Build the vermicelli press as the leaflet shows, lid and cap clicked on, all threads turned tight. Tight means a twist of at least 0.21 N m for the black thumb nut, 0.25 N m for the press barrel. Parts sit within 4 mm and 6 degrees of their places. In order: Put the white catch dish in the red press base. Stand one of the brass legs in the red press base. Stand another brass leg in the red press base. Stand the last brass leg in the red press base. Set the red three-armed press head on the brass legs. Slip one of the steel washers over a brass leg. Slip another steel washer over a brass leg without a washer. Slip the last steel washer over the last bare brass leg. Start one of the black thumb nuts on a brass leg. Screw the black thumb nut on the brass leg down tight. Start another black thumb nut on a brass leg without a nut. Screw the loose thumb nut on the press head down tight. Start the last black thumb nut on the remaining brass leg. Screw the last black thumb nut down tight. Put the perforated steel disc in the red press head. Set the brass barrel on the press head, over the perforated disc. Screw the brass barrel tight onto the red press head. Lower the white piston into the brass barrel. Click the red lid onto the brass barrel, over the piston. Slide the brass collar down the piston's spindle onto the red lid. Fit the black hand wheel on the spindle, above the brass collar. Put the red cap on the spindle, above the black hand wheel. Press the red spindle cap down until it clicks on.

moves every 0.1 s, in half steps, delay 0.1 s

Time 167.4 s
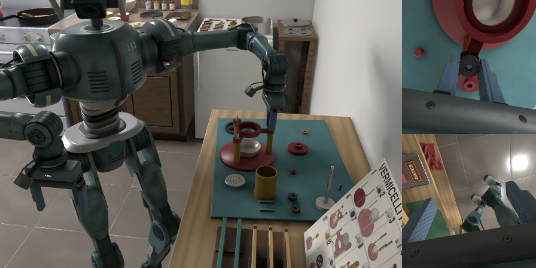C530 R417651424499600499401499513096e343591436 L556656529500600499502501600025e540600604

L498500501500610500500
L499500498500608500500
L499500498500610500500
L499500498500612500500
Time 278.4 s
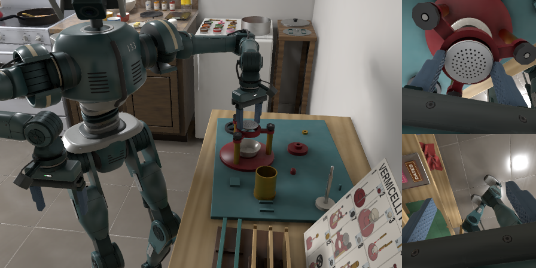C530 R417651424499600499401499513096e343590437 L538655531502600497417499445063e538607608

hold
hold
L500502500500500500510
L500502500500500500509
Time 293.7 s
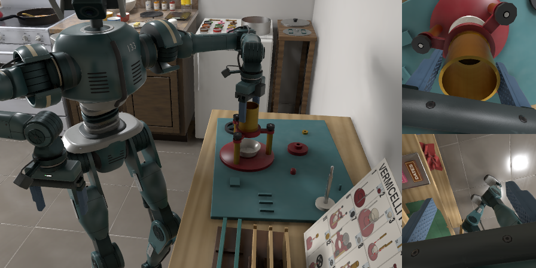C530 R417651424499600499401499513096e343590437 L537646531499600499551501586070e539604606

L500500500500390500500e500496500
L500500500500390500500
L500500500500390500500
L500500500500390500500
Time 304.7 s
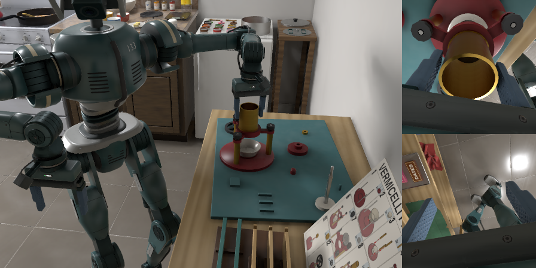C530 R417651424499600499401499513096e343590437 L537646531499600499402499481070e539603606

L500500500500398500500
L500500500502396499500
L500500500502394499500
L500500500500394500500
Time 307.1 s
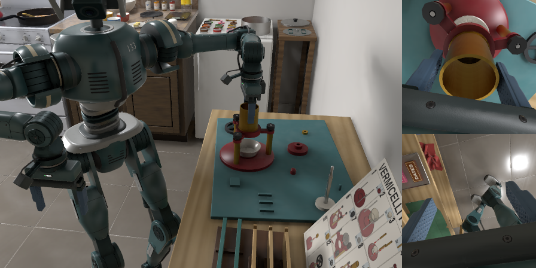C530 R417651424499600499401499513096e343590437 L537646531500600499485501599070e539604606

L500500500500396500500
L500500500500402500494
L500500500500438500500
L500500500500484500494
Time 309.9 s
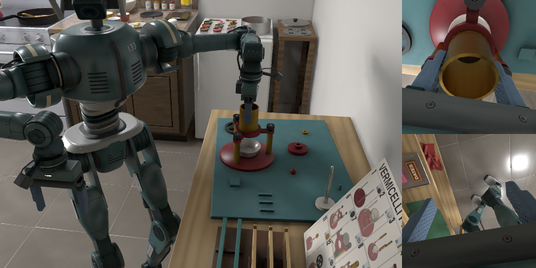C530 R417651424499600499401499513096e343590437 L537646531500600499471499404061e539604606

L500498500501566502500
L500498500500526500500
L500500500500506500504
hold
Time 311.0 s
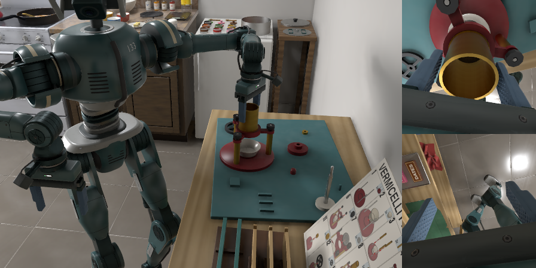C530 R417651424499600499401499513096e343590437 L537646531500600499437499422070e539604606

hold
L500470500
L501442497
L506428490499500498500
L517430477496500497494e513484468
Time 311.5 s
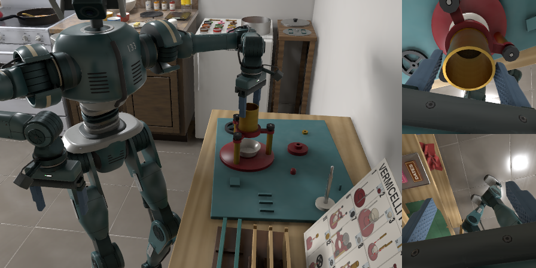C530 R417651424499600499401499513096e343590437 L537640531500600499437499422070e540603604

L539444450494498492500e517486450
L556464427492496489494
L565484413492496489500
L569494409491496487494
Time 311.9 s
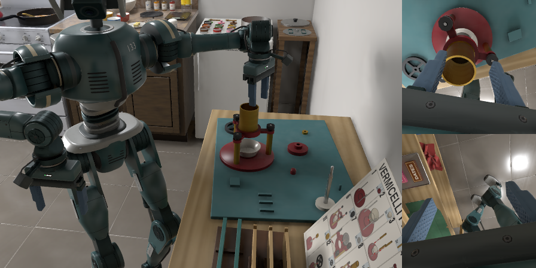C530 R417651424499600499401499513096e343590437 L545628521505600495438499421058e543601594

L570500411490496485500
L570504411490496485494
L570508411490496485500
L570512411490496485494
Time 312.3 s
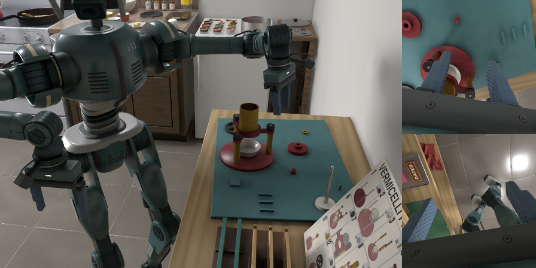C530 R417651424499600499401499513096e343590437 L560627501514598489441499420046e545601577

L570514411490494485500
L568518411490496485500
L568524411490496485500
L566530415490496485500
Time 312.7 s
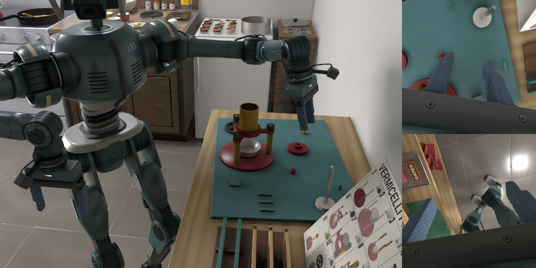C530 R417651424499600499401499513096e343590437 L574630482524596483443499418040e543601561

L562544424490496485500
L552556436491496487500
L533560460
L514554484
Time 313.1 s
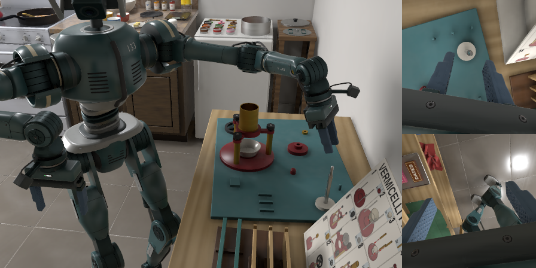C530 R417651424499600499401499513096e343590437 L587639466533592478446499416040e538602545

L505532497
hold
hold
hold
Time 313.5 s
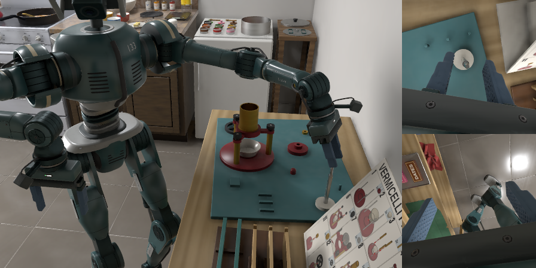C530 R417651424499600499401499513096e343590437 L589646463534591477446499416040e537605543

hold
L500528500
L500554500
L500570500
L500568500
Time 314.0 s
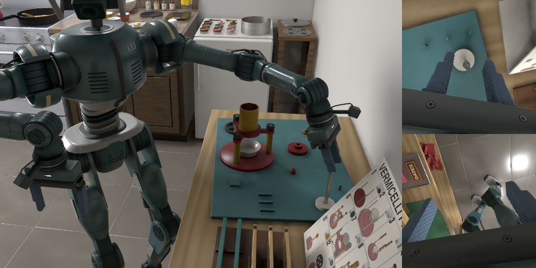C530 R417651424499600499401499513096e343590437 L588652463534591477446499416040e537608544

L498560501
L500544500
L500524500
hold
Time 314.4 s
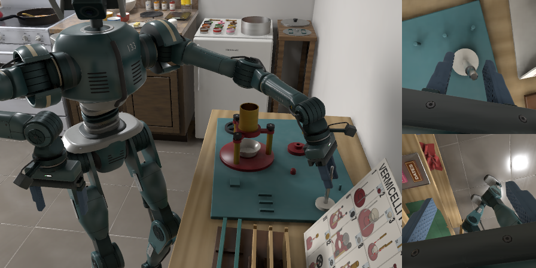C530 R417651424499600499401499513096e343590437 L589665464534591477446499416040e536613543

hold
L500500500500500500460
hold
hold
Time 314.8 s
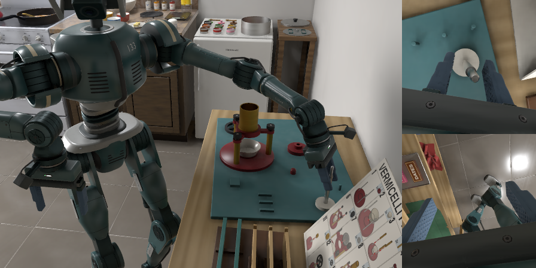C530 R417651424499600499401499513096e343590437 L589666464534591477446499416035e536614544

hold
hold
hold
hold
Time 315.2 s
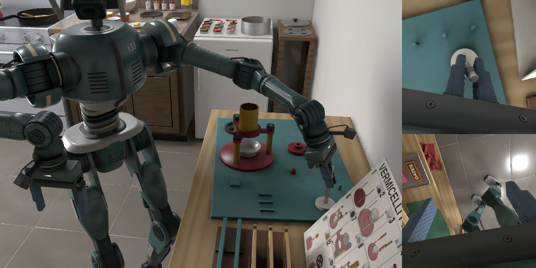C530 R417651424499600499401499513096e343590437 L589666464534591477446499416011e536614543

hold
L490472510500498500500
L476444524500494500500
L463428545500486500500
L450428559500478500500
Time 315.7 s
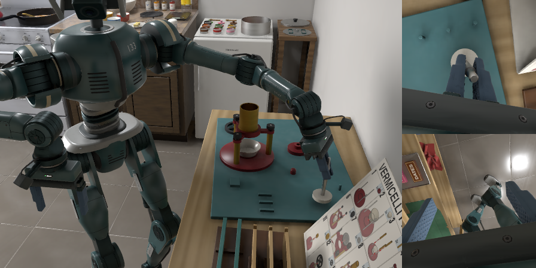C530 R417651424499600499401499513096e343590437 L585658467535591478449499414011e538612548

L444430566500476500500
L441432568500476500500
L439432569501476502500
L439434569501476502500
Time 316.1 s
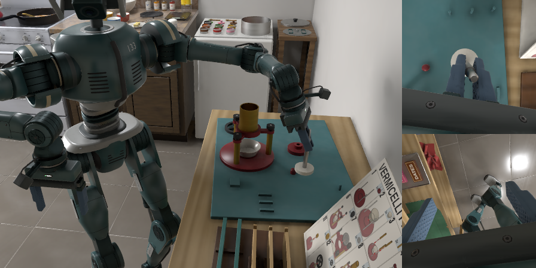C530 R417651424499600499401499513096e343590437 L573643481538591484464499407011e543607562

L437434570500476500500
L438434571500474500500
Re500500500 L438434571501474502500e503462539
L437438570501476502500e500444538
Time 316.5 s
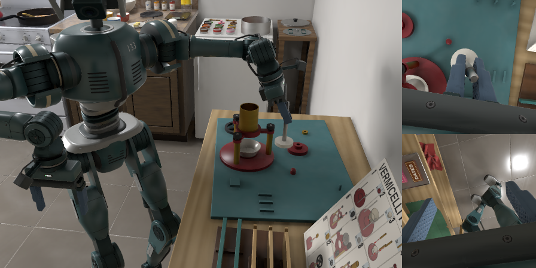C530 R417651424499600499401499513096e343590437 L560629496540591491482498402011e545602572

L437436572501476502500e497434540
L435438573501476502500e493436542
L437440572501478502500e489434542
L442450565500480500500e487444539
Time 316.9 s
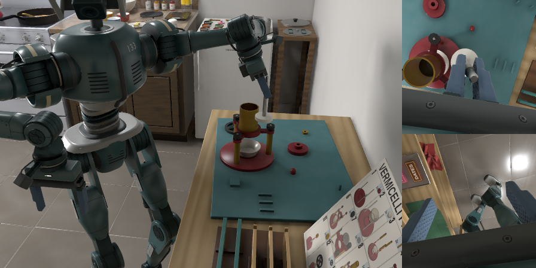C530 R417651424499600499401499513096e343590437 L546616511541591498498499400011e544590581

L456476546e489464531
L476502527501496502500e495488521
L490508512e498498510
hold
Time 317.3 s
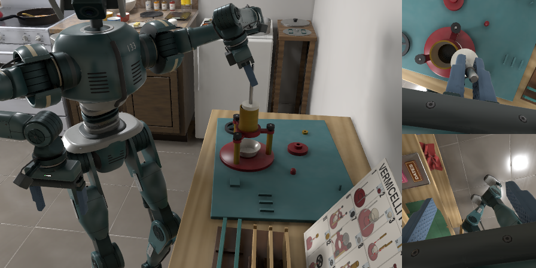C530 R417651424499600499401499513096e343590437 L538612520540591501505499400011e542582587

hold
hold
hold
L500502513e496496518
L503506528e492494536
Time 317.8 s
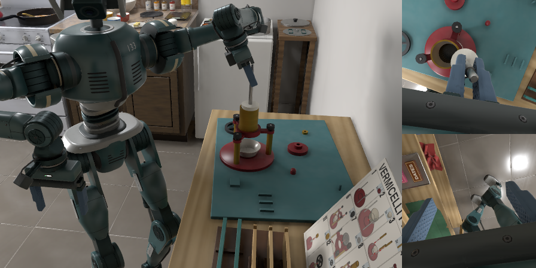C530 R417651424499600499401499513096e343590437 L538612521540592501505499400011e542582588

L503508535e491498543
L503508535e491502539
L502506533e493508538
L502506529e495512532
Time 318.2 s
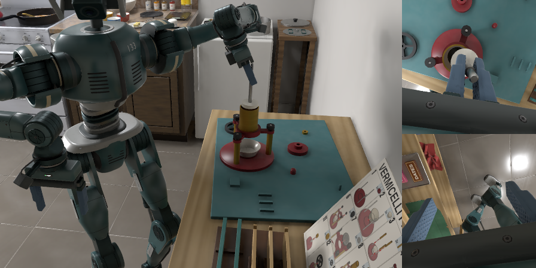C530 R417651424499600499401499513096e343590437 L539614528540591501505499400011e540582596

L500504518
hold
L500506500
L500514500
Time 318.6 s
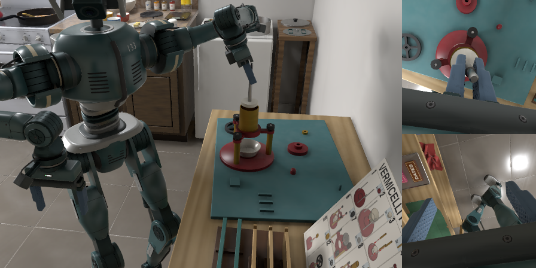C530 R417651424499600499401499513096e343590437 L539615531540591501505499400011e539583600

L500516500
L500512500
L500506500
L500502500
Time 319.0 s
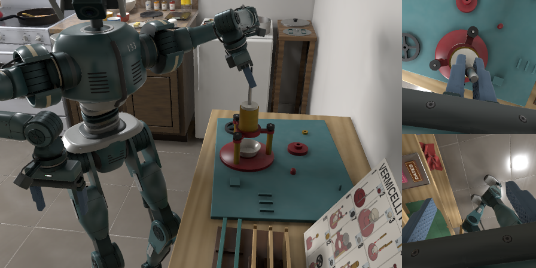C530 R417651424499600499401499513096e343590437 L539618531540591501506499400011e539584601

hold
hold
L500520500
L500542500
L500558500
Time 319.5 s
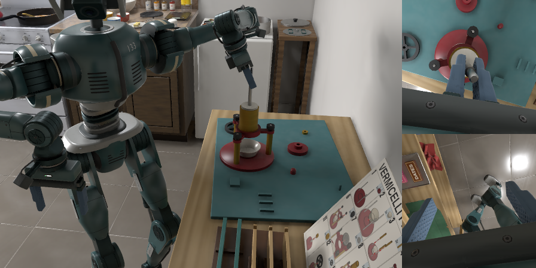C530 R417651424499600499401499513096e343590437 L539620531541591501506499400011e540585601

L498562501
L497558499
L499550498
L500536500
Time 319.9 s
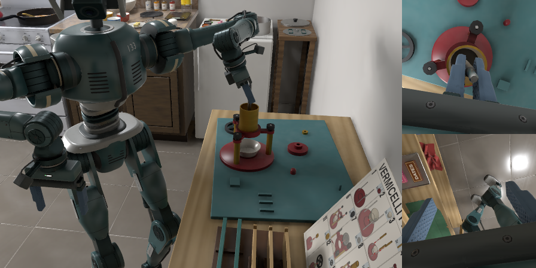C530 R417651424499600499401499513096e343590437 L539633531541591501506499400011e540590602

L498522501
L500510500
hold
hold
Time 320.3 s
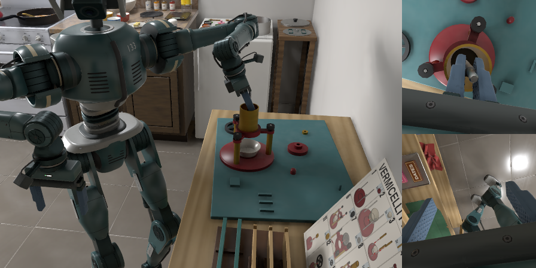C530 R417651424499600499401499513096e343590437 L539638531541591501506499400011e540591602

hold
L500502500498500501511
hold
L500502500500500500500
hold
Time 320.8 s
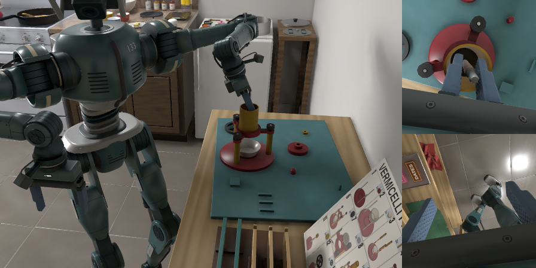C530 R417651424499600499401499513096e343590437 L539639531540592501506498400022e540591602

L500500500
hold
hold
L500470500
L500440500e497476499
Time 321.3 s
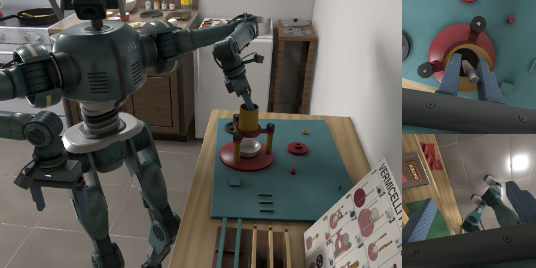C530 R417651424499600499401499513096e343590437 L539638531540592501506499400022e540591602

L500424500
L504426500
L527466504500504504500
L549514508500510509532
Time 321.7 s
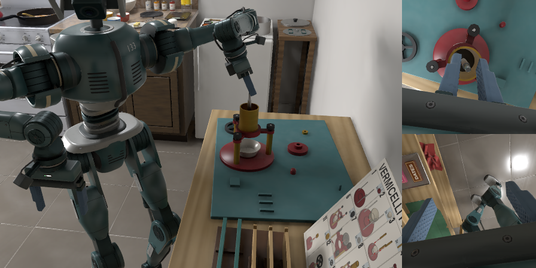C530 R417651424499600499401499513096e343590437 L540623531540592500505498400022e539587602

L567550512500514513500
L577564513500518518500
L578570515501520520500
L578572515501520520500
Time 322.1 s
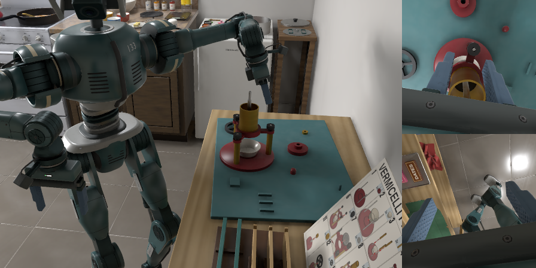C530 R417651424499600499401499513096e343590437 L555634534529596497494499400044e538592609

L576572514501520520500
L576574514501520520500
L574578515503522519500
L567582514505522518500
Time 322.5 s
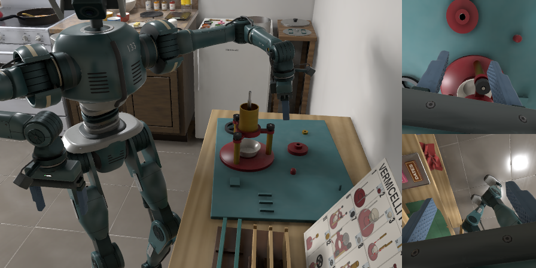C530 R417651424499600499401499513096e343590437 L572650537513599496479499402054e537596610

L554588512505520518500e515502460
L543590509504518516500
L525574505502510508500
L510558502501504502500
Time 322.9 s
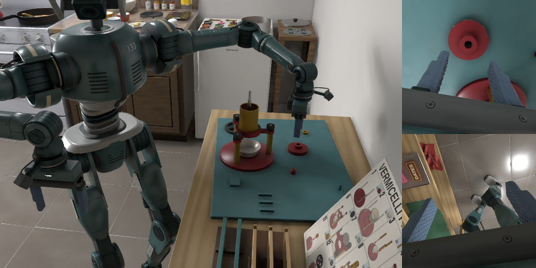C530 R417651424499600499401499513096e343590437 L583669539500600498465499406054e541597602

L503530501
hold
hold
hold
hold
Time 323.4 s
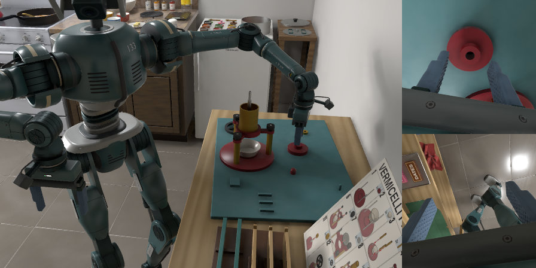C530 R417651424499600499401499513096e343590437 L584674539500600498465499406054e541599600

hold
L501518497
L504534495502500499500
L504536498
L503526501
